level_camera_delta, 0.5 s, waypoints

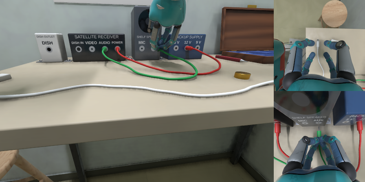R 64 18 388, -6 82 57, 77 40 -50, 0, tips 0 -4 120, 6 0 120, 0 9 123, -9 0 123. L -213 -38 135, -45 89 -6, -74 -34 59, 38, tips 0 26 123, 26 0 123, 0 -26 123, -26 0 123. Base. Head -3 23. Camera 70, 0 39 92, 100 0 0

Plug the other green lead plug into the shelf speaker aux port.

R498500511501501500500t500515489i475500480m500471476r529500477 L500500500500500500501t500500500i500500500m500500500r501500499 B500500500
